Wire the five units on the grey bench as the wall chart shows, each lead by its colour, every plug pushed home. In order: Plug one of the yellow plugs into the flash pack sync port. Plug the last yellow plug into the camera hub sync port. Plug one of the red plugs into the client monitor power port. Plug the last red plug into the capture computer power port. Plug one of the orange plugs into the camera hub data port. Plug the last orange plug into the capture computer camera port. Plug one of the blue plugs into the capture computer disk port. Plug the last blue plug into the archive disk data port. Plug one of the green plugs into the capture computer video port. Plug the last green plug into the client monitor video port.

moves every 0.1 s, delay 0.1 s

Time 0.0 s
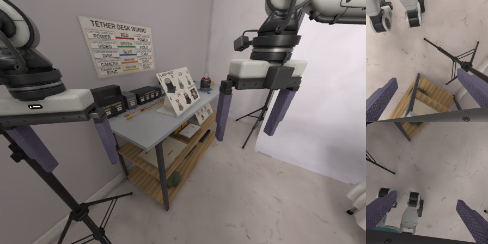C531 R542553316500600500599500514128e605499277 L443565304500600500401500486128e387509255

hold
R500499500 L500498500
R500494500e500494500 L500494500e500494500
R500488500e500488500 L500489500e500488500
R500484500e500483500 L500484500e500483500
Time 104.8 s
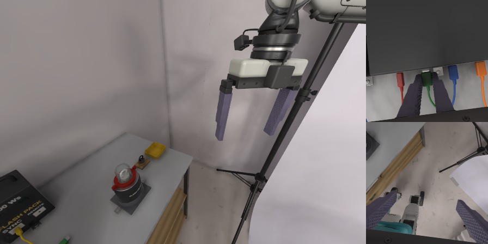C531 R542552316500600500599500514128e605499277 L319643223476596512546501589021e382546167

L488499506
L492499504
L496499502
L500499500
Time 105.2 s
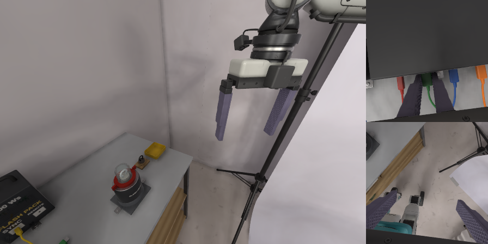C531 R542552316500600500599500514128e605499277 L318643223477597512546501589021e382546167

L501499500
L501498500501500501500
L501498500
hold
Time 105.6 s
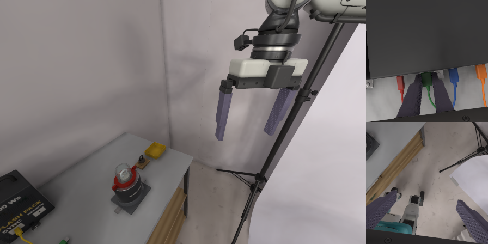C531 R542552316500600500599500514128e605499277 L318643223475596513546500589021e383546166

L501498500500500500525
hold
hold
hold
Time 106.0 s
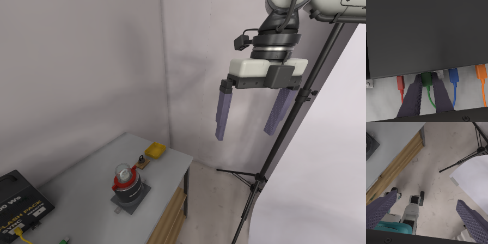C531 R542552316500600500599500514128e605499277 L318643223475596513546500589031e383546166

hold
hold
L501499499
L504487498
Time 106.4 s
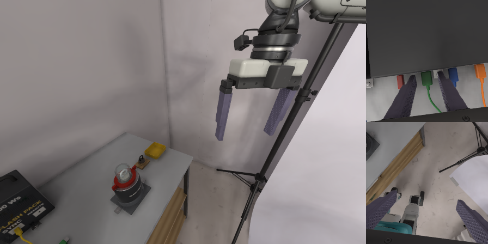C531 R542552316500600500599500514128e605499277 L319642223475596513546500589046e384546166

L507474498500501500500e511496488
L513468505501507501500
L519471517501515501500
L528484530501525501500
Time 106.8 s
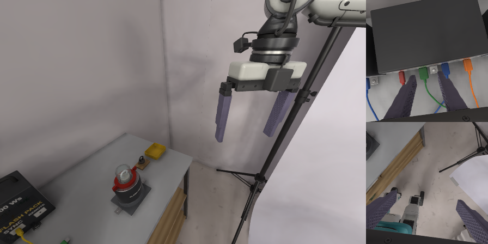C531 R542554316500600500599500514128e605500277 L324631226475595516556500583046e388544161

L536497542502533502500e502502498
L539504546502536502500e496506504
L539504546503536501500e492508508
L539503547503537501500e488507512
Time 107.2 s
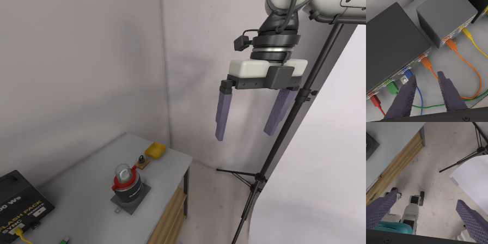C531 R542552316500600500599500514128e605499277 L341629244485594530590501544046e387544162

L539504547504537501500e485507515
L539504547504537500500e482507520
L539504546503536499500e479507525
L540503545503536499500e477507532
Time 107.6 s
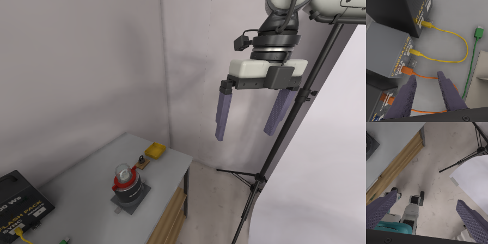C531 R542553316500600500599500514128e605499277 L359632265504592538599500489046e379547171

L542503542503536499500e478505534
L547503534503533498500e482505532
L552503525503529498500
L547501517503522499500
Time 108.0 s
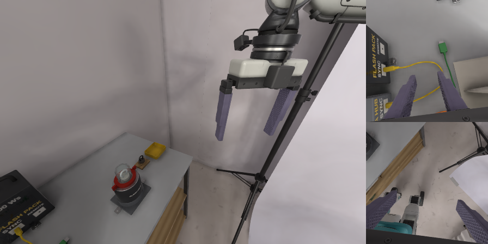C531 R542552316500600500599500514128e605499277 L379633280525590535581500442046e371549185

L536501510501516499500
L520501504500508499500
hold
L500500500
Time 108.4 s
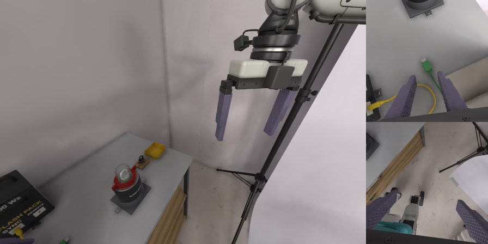C531 R542553316500600500599500514128e605499277 L389633282530590531572500431046e369549190

L499500500501500500500
hold
L500500500
L502501502
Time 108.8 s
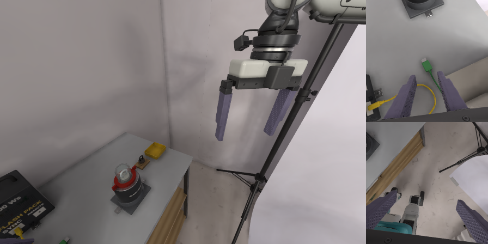C531 R542553316500600500599500514128e605499277 L389633282530590532572501431046e369549190

L509509509500501500500
L515519517
L515526517500501500500
L511529512500501500500
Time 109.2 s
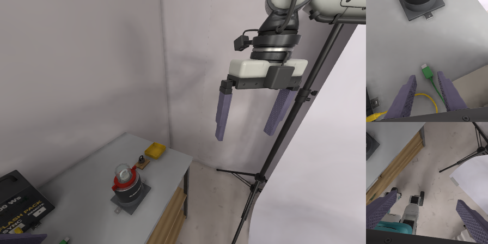C531 R542553316500600500599500514128e605499277 L395641288531590531571500430046e367548199

L506528506
L502524502
L500514500
hold
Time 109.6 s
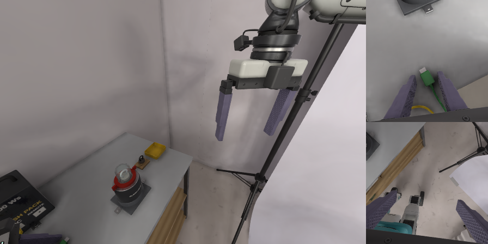C531 R542553316500600500599500514128e605499277 L396651290531590531571500429046e365549206

L500500500
hold
L500500500500500500460
L500500500500500500460
L500500500500500500460
hold
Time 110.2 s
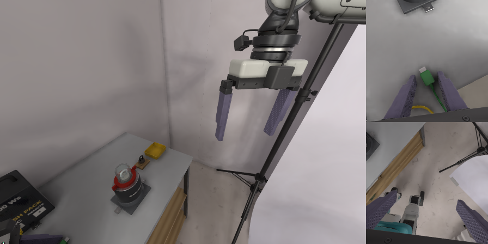C531 R542553316500600500599500514128e605499277 L396651290531590531571500429029e365549206

L500500500500500500471
hold
L500498500
L500483500
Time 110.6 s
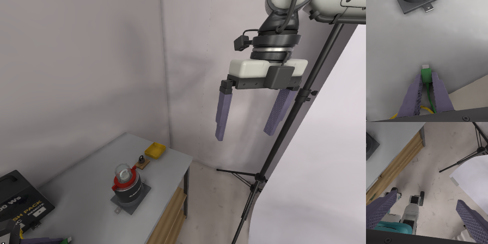C531 R542553316500600500599500514128e605499277 L396650289531590531571500429021e365549206

L499467500
L493460494499499500500e507501474
L485462487
L471476475498498501500
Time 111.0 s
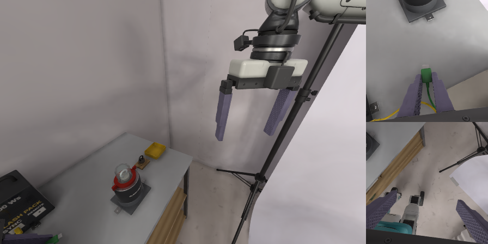C531 R542553316500600500599500514128e605499277 L393635287530590531572500430021e368549195

L459492463497496502500
L453500458497495502500e515502466
L452501458497495502500e515504470
L452502459497495503500
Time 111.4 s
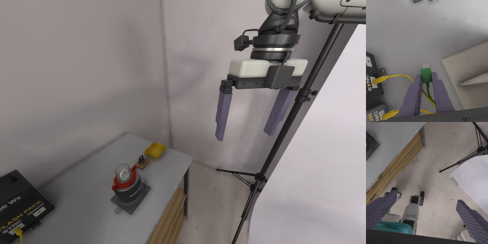C531 R542552316500600500599500514128e605499277 L373632270526592530576500435021e374550180

L452502459497495503500
L453502458497495502500
L453502458497494502500e509501487
L454502456497492502500e508504489
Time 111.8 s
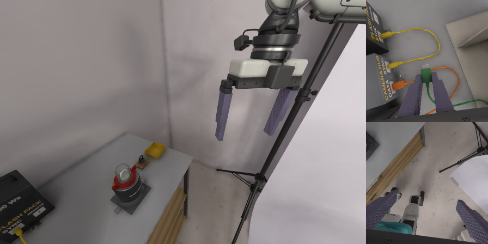C531 R542552316500600500599500514128e605499277 L352633252520594528581500442021e378549173

L457501454497489502500e509501488
L460500452498483501500e511500486
L463500450500478501500e514501483
L467500447501473500500e518501480
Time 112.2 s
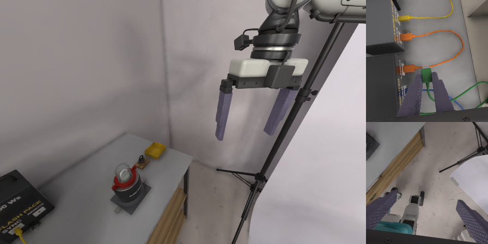C531 R542552316500600500599500514128e605499277 L334633231512594530593500463021e383550166

L470500445502469500500e522502478
L472499444502467500500e521503480
L473499444503466500500
L473499444503466501500
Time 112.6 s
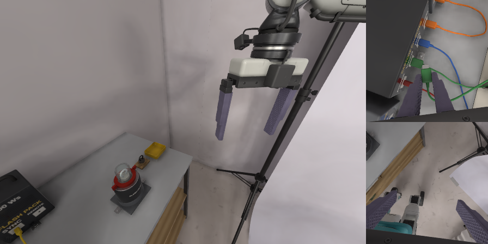C531 R542552316500600500599500514128e605499277 L320633206496593536599499512021e392551158

L473499444502467501500
L473499444502467502500
L473499444502467502500
L473499444502466502500
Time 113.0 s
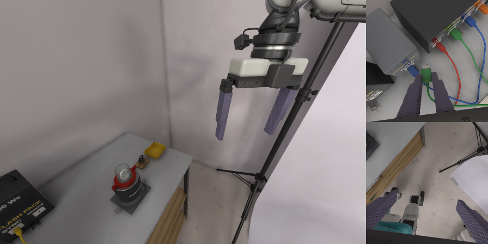C531 R542552316500600500599500514128e605499277 L308632182476591533581499559021e397551154

L473501446501467502500e502504500
L475507454500472503500
L478515467500479502500
L484522484499488501500
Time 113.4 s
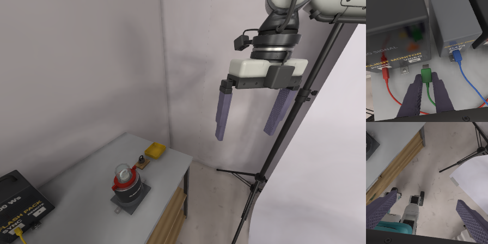C531 R542552316500600500599500514128e605499277 L297636162462590522549499587021e395555156

L490523498
L495515503
hold
hold
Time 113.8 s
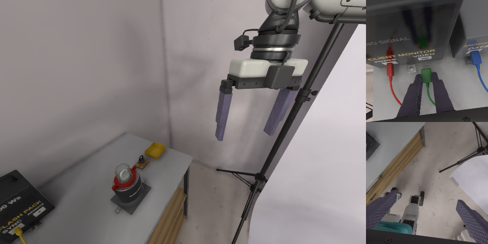C531 R542552316500600500599500514128e605499277 L295642161461590520546500589021e392559159

hold
L497500502
L495500504
L493500505
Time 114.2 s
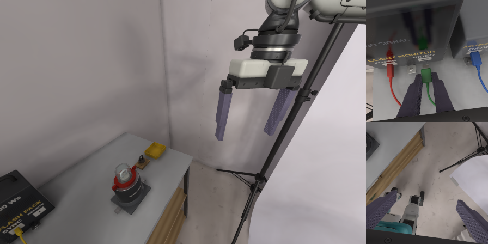C531 R542552316500600500599500514128e605499277 L293642162461590520546500589021e391559160

L493500503
L494500503
L494500503
L493500504
